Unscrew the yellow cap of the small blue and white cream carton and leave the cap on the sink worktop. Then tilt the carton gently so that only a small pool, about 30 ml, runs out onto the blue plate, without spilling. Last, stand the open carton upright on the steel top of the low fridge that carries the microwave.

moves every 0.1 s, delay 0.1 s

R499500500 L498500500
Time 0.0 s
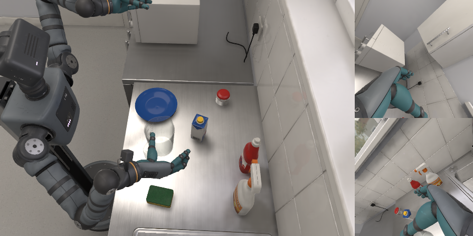C557 R493680348528529591589528464096t515488623i521606624m504606625r487607622l472604602e427719305 L471644475599513492495477403096t515512623i521394624m504394625r487393622l472396602e371649491

hold
Li501500500r500511501l500502501
L499499500i502500500m501500500r500542494l502524507
R498499500 Li502500500m502500500r502563467l506554496
Lr503551448l507561468
Lr502523457l505538455
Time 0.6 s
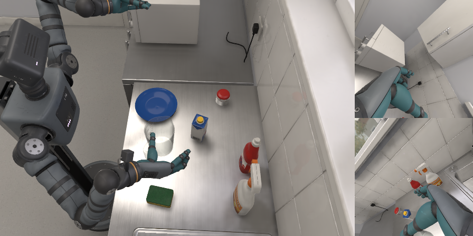C557 R493680348528529591589528464096t515488623i521606624m504606625r487607622l472604602e427719305 L472644475599513492495477403096t515512623i523395624m505394625r488450602l476438605e372649491

Ll501511465
Ll500500486
Lr500500498l500499494
L499501500r500500498
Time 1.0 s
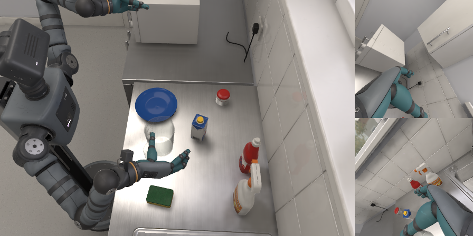C557 R492680348528529591589528464096t515488623i521606624m504606625r487607622l472604602e427719305 L472644475599513492495477403096t515512623i523394624m506394625r490461570l478462563e372649491

L500504500497501501500r500500498
L501509500493503502500r500500498e501505504
R499500500 L503514500489506503500e500508506
L504519498485508504500r500500498e500511508
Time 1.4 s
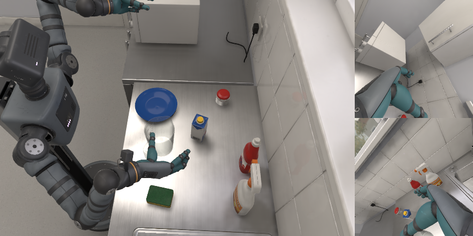C557 R492680348528529591589528464096t515488623i521606624m504606625r487607622l472604602e427719305 L472647474598514488493470405096t515512623i523394624m506394625r490461568l478461560e371651493

L505523495480510504500r500499499e502515510
L507525490475512504500r500499499e503518512
L507524485471514504500e505521513
L507521479467516503500e507524514
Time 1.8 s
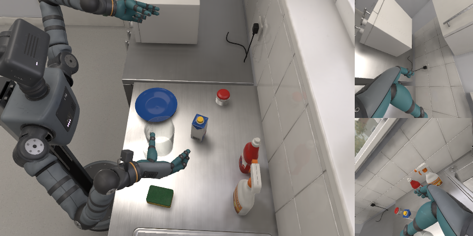C557 R493680348528529591589528464096t515488623i521606624m504606625r487607622l472604602e427719305 L476658471594512468481440422096t515512623i523394624m506394625r490460566l478461560e372659498

L507516474463518502500e509527515
L507508471459518500500e512529514
L508499470456518499500e516531513
L509491471453517498500e520532511
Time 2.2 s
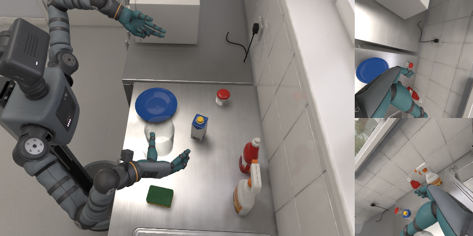C557 R493680348528529591589528464096t515488623i521606624m504606625r487607622l472604602e427719305 L479662458582485444467409476096t515512623i523394624m506394625r490460566l478461560e377672504

L510484476451515499500e524532509
L513480483450513500500
L518480490450510502500
L524485495451506505500
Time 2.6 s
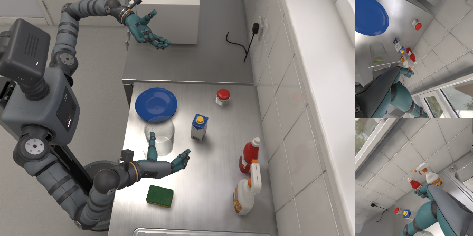C557 R493680348528529591589528464096t515488623i521606624m504606625r487607622l472604602e427719305 L485653450570443456468421551096t515512623i523394624m506394625r490460566l478461560e388685507

L529493498453504509500e537524497
Re500499501 L535504498456502513500e537518494
L539515494461500518500
L540525489467498522500
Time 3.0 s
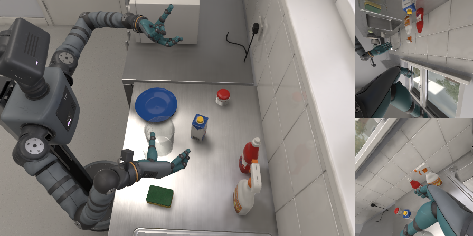C557 R493680348528529591589528464096t515488623i521606624m504606625r487607622l472604602e427719305 L500652451578437496479468592096t515512623i523394624m506394625r490460566l478461560e404693505

L538536483473497524500
L533542478478497526500
L526546474484497527500
L519548472490496526500
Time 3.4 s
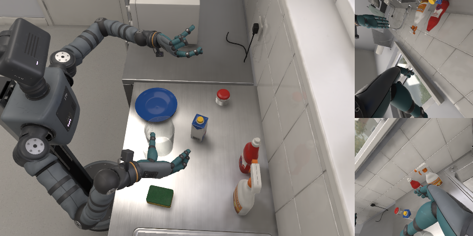C557 R493680348528529591589528464096t515488623i521606624m504606625r487607622l472604602e426719305 L517670444594473519480499598096t515512623i523394624m506394625r490460566l478461560e419694499

L512548473494496525500
L507545475497497523500e523493484
L502540479500498520500e519490486
L498534483502498517500e516492488
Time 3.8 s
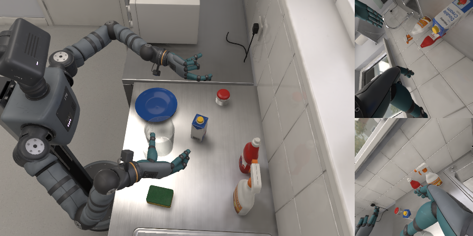C557 R493680348528529591589528464096t515488623i521606624m504606625r487607622l472604602e426719305 L523692433596509526475499597096t515512623i523394624m506394625r490460566l478461560e428692493

L496528487502498514500e514494489
Re501499501 L496521491502498511500e510494491
L496514495502499508500
L497507498501499504500
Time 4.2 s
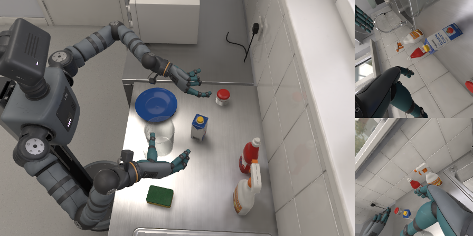C557 R493680348528529591589528464096t515488623i521606624m504606625r487607622l472604602e426719305 L522704427592527529473490596096t515512623i523394624m506394625r490460566l478461560e432689489

hold
L499499500500500500500
L499499500
hold
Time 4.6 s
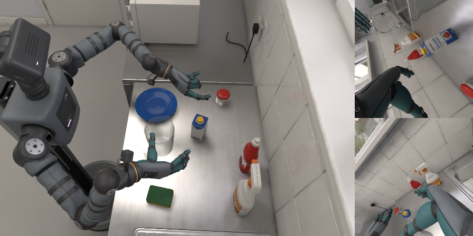C557 R493680348528529591589528464096t515488623i521606624m504606625r487607622l472604602e426719305 L522705427591529530472489595096t515512623i523394624m506394625r490460566l478461560e433689489

hold
hold
L497499501
hold
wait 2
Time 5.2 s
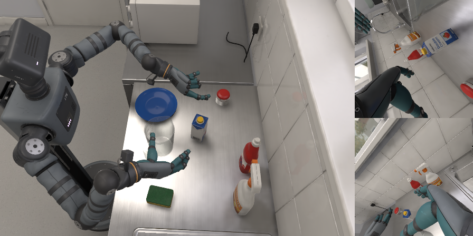C557 R493680348528529591589528464096t515488623i521606624m504606625r487607622l472604602e426719305 L522705427591529530472489596096t515512623i523394624m506394625r490460566l478461560e432689489

R503505503499499499500t500504501i500497501m500496500r500496500l500497502 L499500497498499504500t500496501i500507501m500504500
R508512506498497498500i500495501m500495500r500495500 L499501493495498509500t500491501i500513501m500509500
R513520508496495498500m500495500r500495500l500497502 L499501490493496513500t500489501i501514501m500512500
R517524510495493497500t500506500i500494500m500495500r500495500l500496502 L500502488492495515500t500487500i501512500m500512500
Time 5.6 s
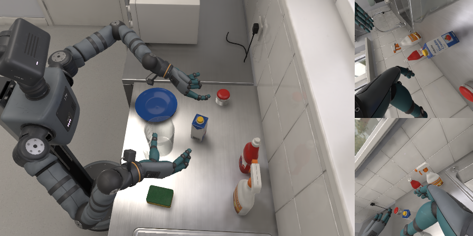C557 R495683349526531592590526466095t515492624i521601625m504602625r488602622l472602604e426721306 L522706425587538530471491595088t515506624i523405626m506400625r490460566l478461560e435687486

R518527513495493496500m500495500r500495500 L500502487491495516500t500488500i500511500m500512500
R518527514495493496500t500506501i500497500m500499500l500497501 L500502488491495516500t500488500i500511500m500512500
R518527514494493497500t500517501i500491501m500495500e507508514 L499502489491496516500t500487500i500510500m500512500
R518527515494493497500t499500500i500499500m500499500 L499503489491496516500t500495500i500505500m500506500
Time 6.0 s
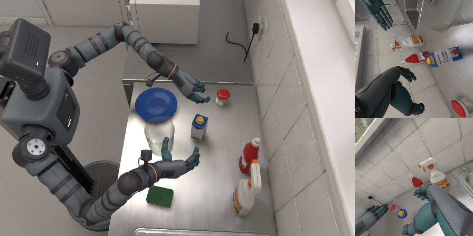C557 R503696355517537591595519475084t515498625i521596625m504598625r488597622l472597606e428725311 L522708420573562529465497594058t515491624i524419626m506416625r490460566l478461560e440684480

R518527516495493496500t500496499i500502500m500499500l501498501 L500502488491495516500t500497500i500503500m500505500
R517527517495493496500 L501502488492495516500t500497500m500503500
R515527518494493496500 L500503489492495516500t500501500m501500500
R515526519494493496500l499500500 L500503489491495516500t500491499i499505499m500504499r500500499l501500499
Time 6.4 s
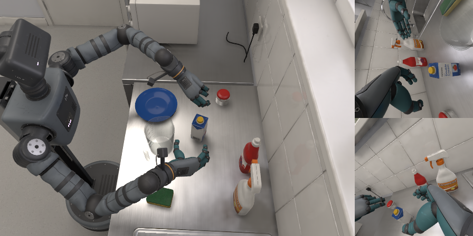C557 R511708362509544590598512485083t515498624i521596626m504596625r488597622l473596606e430727316 L522710414553581524459499591047t515485624i524424626m506422625r490460566l478461560e445682472

R514526520495494497500l499501500 L500504489491495516500t500498500i500500499m500501500r501500500l501500500
R513526521495494497500 L501504489491496516500t500493499i500503499m500504499r500500499l500500499
R511525523495494496500l500501500 L501504490491496516500t500502500i500497500m500499500r500500501l500500501
R510524524495494496500 L501505490492495516500r499500500l500500501
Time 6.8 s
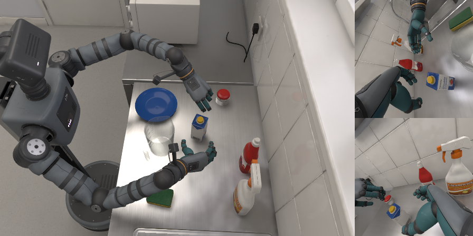C557 R518720371502550586600506494084t515497624i521597626m504596625r488597622l472597606e433728323 L522712409529595514453501588039t515480624i524426625m506425625r490460566l479461559e449683463

R510523523495494497500 L500508490492495516500i500498501l501500500
R509521520495495497500e510497520 L500511491492495515500
R506516516496496498500 L500512494493496512500l500500499
R503510511498497499500 L499510497495497508500
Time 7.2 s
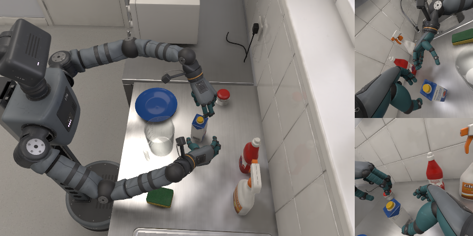C557 R522731380497556583600501503084t515497624i521597626m504596625r488597622l472597606e437727330 L522717404505600503446500584044t515482624i524424626m506423625r490460566l479461560e452684454

R500504505499499499500 L498505499498499504500
hold
L497499500
hold
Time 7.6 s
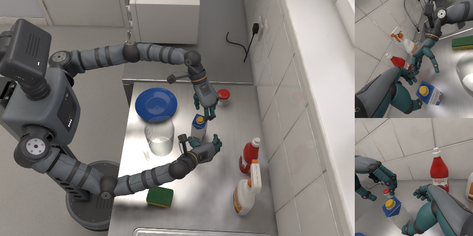C557 R523733382496558582600500505084t515497624i521597626m504596625r488597622l472597606e437727331 L522719404500600500445500583044t515483624i524424626m506423625r490460566l478461559e452684452

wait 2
R498499500
hold
R497499500
hold
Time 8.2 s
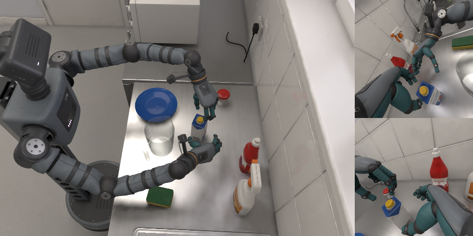C557 R523733382496558582600500505084t515497624i521597626m504596625r488597622l472597606e437727330 L522719404500600500445500583044t515483624i524424626m506423625r490460566l478461559e452684452

L497500501
hold
L496503499500501500500t500498500i500502499
L495509497500504500500t500493500i500504500m500503500r501500499l501500499
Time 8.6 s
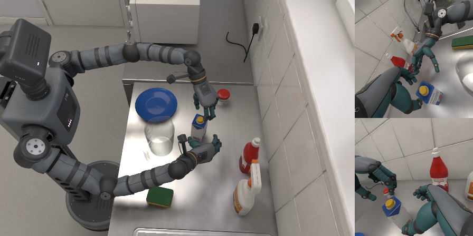C557 R523733382496558582600500505084t515497624i521597626m504596625r488597622l472597606e437727330 L522719404500600500445500584043t515482624i524424625m506423625r490460566l478461559e452685452

L495513496500506500500t500498500i500501500m500501500r501500500l501500500
L495514496500505500500t500501500i500499500
L495514497499503500500i500498500l500500501
L496513500
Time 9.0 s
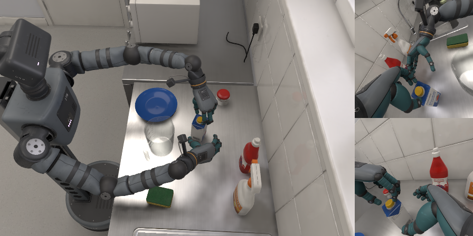C557 R523733382496558582600500505084t515497624i521597626m504596625r488597622l472597606e437727330 L521725402500600500451500587041t515481624i524425625m506425625r491460566l479461559e453688452

L497509501500501500500
hold
hold
hold
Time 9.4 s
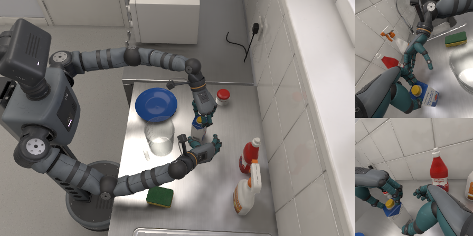C557 R523732382496558582600500505084t515497624i521597626m504596625r488597622l472597606e437727330 L521728402499600500452500588042t515481624i524425625m506424625r491460566l479461560e453690452

hold
R498503505 Lt500498500i500503500m500502500
R497508510 L498500500t500495500i500505500m500504500
R496512514 Li500505500
R496512515e500502503 Lt500496500i500505500m500504500
